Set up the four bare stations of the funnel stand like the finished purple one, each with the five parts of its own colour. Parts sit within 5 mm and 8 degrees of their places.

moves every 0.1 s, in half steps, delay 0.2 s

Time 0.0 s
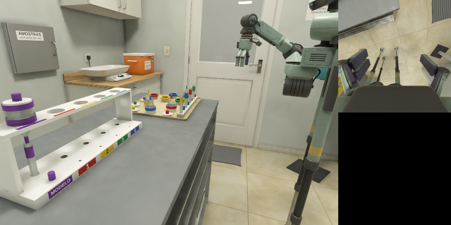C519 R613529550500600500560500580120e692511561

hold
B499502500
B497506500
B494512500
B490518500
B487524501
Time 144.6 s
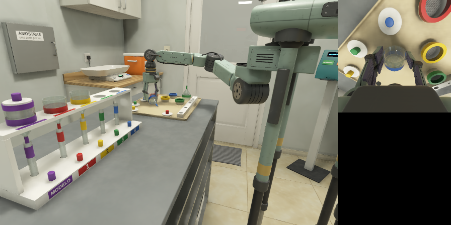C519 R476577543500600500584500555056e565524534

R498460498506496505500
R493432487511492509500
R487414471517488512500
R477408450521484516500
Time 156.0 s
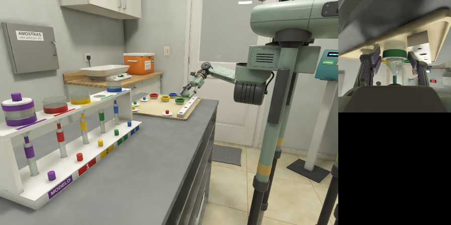C519 R533580573442567454562500421070e623552530

hold
R500498500
hold
R500494500500500500493
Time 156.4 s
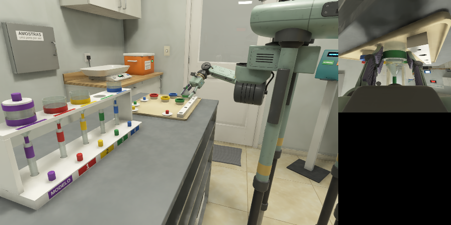C519 R533580573442567454562500421056e623552530

R500476500504498498500
R498456500510494497500
R494442495521488494500
R489438493529484491500
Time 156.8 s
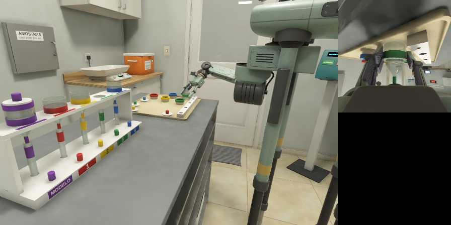C519 R533578573442568455562501422056e623551530

R483440488535482491500
R477442486535482491500
R474450481533482493500
R470456481533482493500
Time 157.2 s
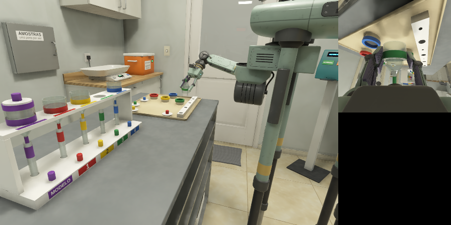C519 R531566572450579463570512430056e622540531

R468462479533482493500
R466462477533482493500
R464468474535482493500
R462474474535482493500e489456493
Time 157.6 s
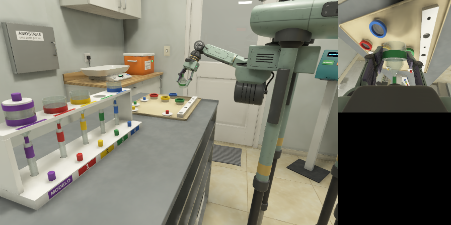C519 R525556568459588478580523444056e620530531

R460478474533482493500e485454493
R458482474533482493500e482460494
R458488474535482495500
R456492474535482495500
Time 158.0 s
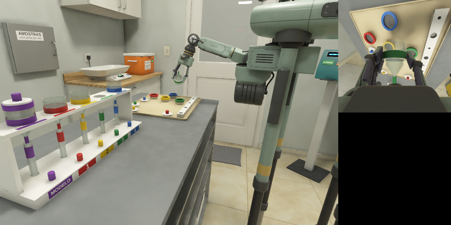C519 R517550563466594496587530462056e617521530

R458494472535482495500
R458498472535482495500
R456504472535482495500e473498507
R456508474535484495500e469510513
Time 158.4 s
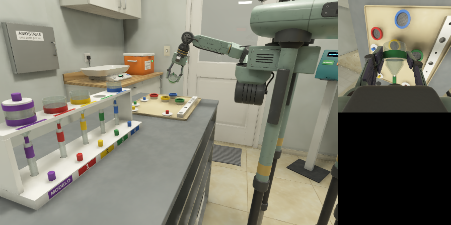C519 R508548557469594515592533482056e613514529

R458512474535484495500
R458512472535482495500e467498507
R458516472535482495500e467512513
R458524474535482495500e465508511
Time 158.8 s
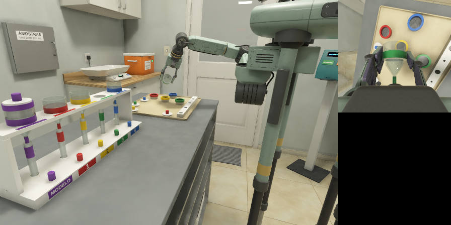C519 R499550551469588535595532502056e607513530

R460526476534482497500e467496505
R462528474532482497500e465510509
R464534474534482497500e460528514
R466540479534482497500e461526512
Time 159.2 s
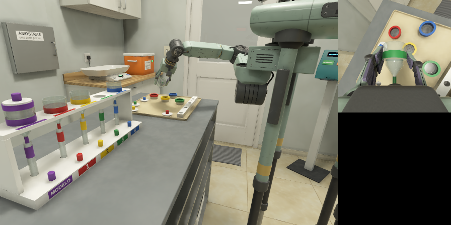C519 R491554546467579552594526522056e599513532

R468544481534482497500
R472548481534482497500
R477554484534482497500
R483554488532482497500
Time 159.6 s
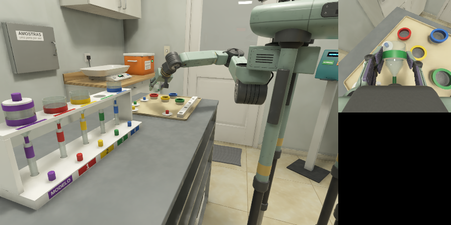C519 R483562541461565565591516539056e591518534

R489550493526484496500
R494542495520488498500
R498536498512494499500
R500530500
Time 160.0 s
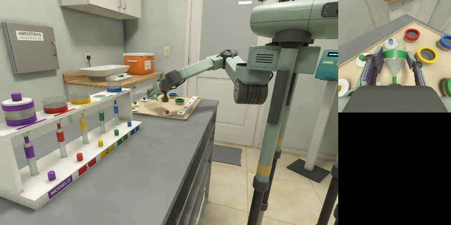C519 R479573539453549573585503552056e585519535

R500518502
R500506502500500500500
R500500500
hold
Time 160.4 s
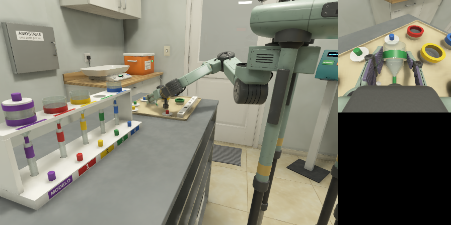C519 R479579539451545575584500555056e583522536

R500500500500500500514
hold
hold
hold
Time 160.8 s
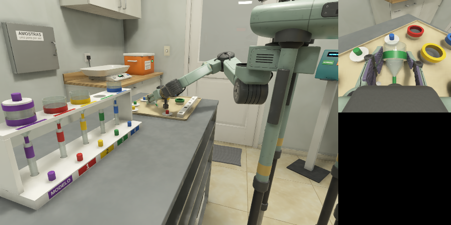C519 R479580539451545575584500555060e583522536

hold
R500500500492500495500
R498500504485500491500
R497496506477500484500
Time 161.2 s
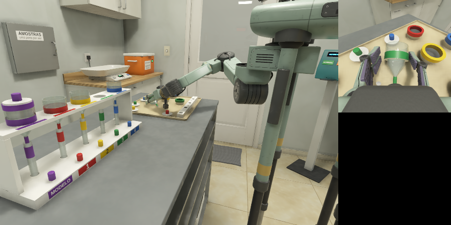C519 R479580539451546574584500555070e583522536

R495496506472500481500
R495496506468500479500e506490497
R495496508466500479500
R497496508466500479500
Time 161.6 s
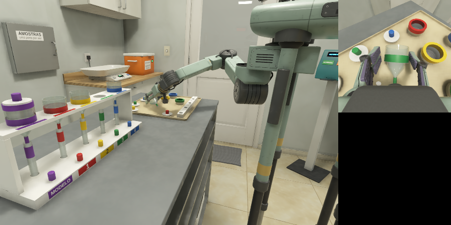C519 R478579540458563565584500555070e585519535

R497496506468500479500
R495498506468500479500
R495496506468500479500
R496496504466500479500
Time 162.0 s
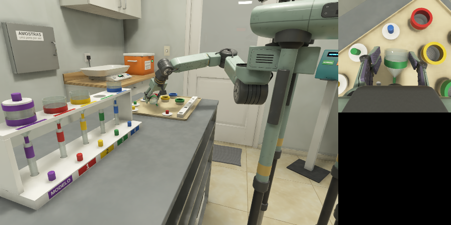C519 R478578541469583547584500555070e584518534

R495494506466500479500
R495496506470500479500
R497498506472500481500
R498498504479500486500
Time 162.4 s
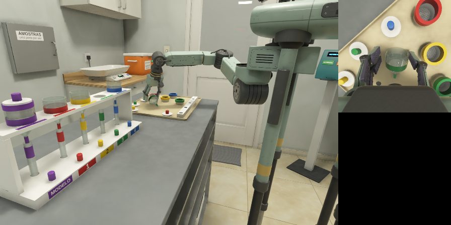C519 R477577542483595525584500555070e578519535

R498498502487500491500
hold
hold
hold
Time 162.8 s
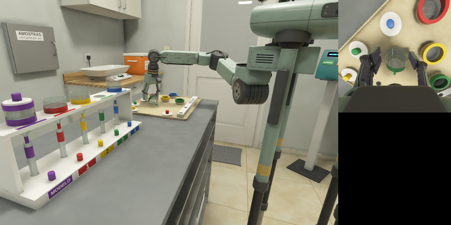C519 R476577543492599512584500555070e572521534

hold
hold
R504500502498504500500
R506500505498508498500
R508502505498510498500
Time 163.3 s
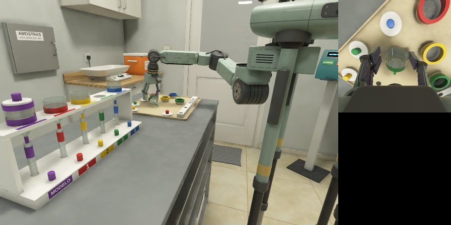C519 R476577543492599512584500555070e571521534

R504502502500508500500
R502500502500504500500
hold
R500500500
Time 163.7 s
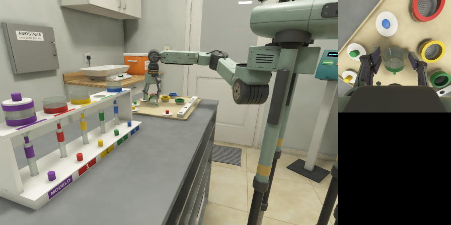C519 R477577544493599512587500550070e572521534

hold
R500500500500500500480
hold
R500500500
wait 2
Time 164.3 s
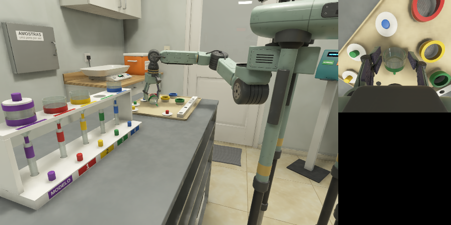C519 R477577544494599512587500550065e571521534

hold
R500496500500500500492
R496474500504498502500
R486448497508494505500
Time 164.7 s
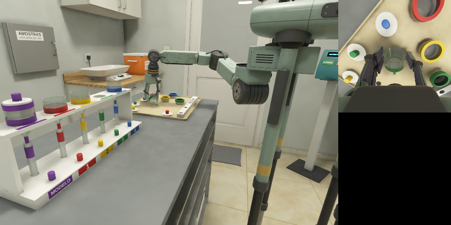C519 R477577544494599512587500550057e571521534

R463432486513488509500
R440426476517484512500
R427430467521482514500e458474482
R419432460523482516500e451492485
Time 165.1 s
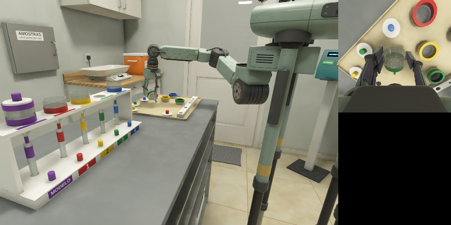C519 R474568543489598516585500553056e570517533

R418438452522480518500e453498485
R421444446522480520500e457492484
R426444437524478522500e461504488
R428442429522478522500e461502486
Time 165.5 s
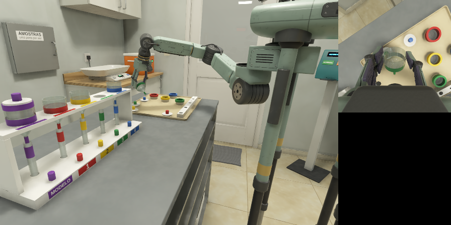C519 R457554535476593529577500564056e560513529

R435448425520478522500e469492483
R441448420520478524500e471500487
R450448411520476526500e471512491
R460452410520478526500e477506492
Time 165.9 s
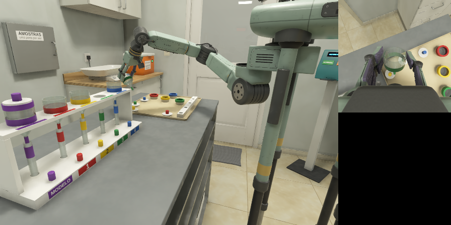C519 R442542521458582537566500575056e552512526

R467452402517478528500
R475454399515478528500
R482456394513476527500e481506492
R490460395513478527500e473522493
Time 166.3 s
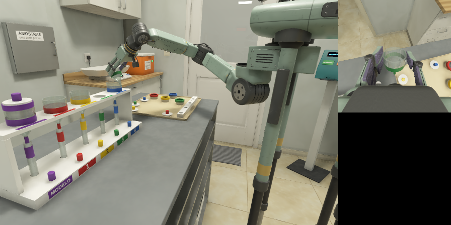C519 R433532502437567540553500585056e547513523

R496464395511478527500e475516492
R502466392511480527500e479500488
R510468390509480527500e479496486
R514472391509480527500
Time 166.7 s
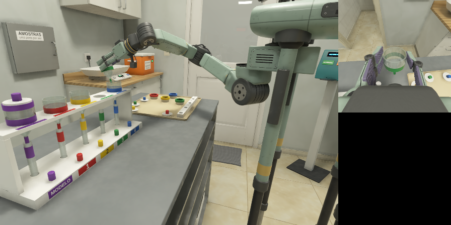C519 R431523479420549534539500592056e542514521

R518478395508482525500
R521480389506482523500
R525486390503488514500
R526494392e437496446
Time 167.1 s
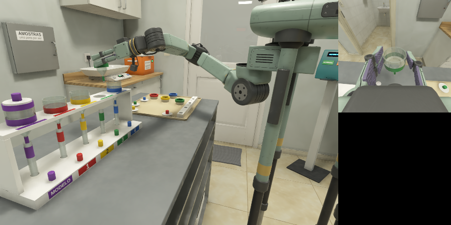C519 R434517457408530524526500597056e537512517

R528504392e422512434
R526516398500500500500e430506429
R519530423e453500443
R513540449e468504461
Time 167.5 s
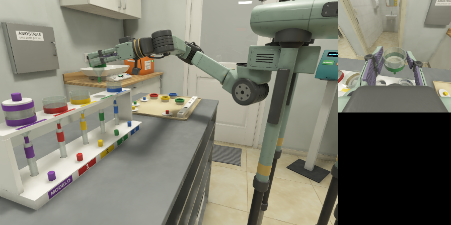C519 R439515433405524520520500598056e525511507

R504556476e479516484
R501568492
R500560500e496510500
R500540502
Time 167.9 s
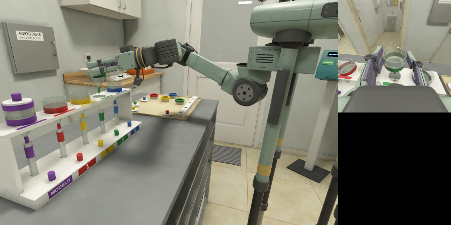C519 R442523422405523520521500598056e517513498

R500518502
hold
R500502500
hold
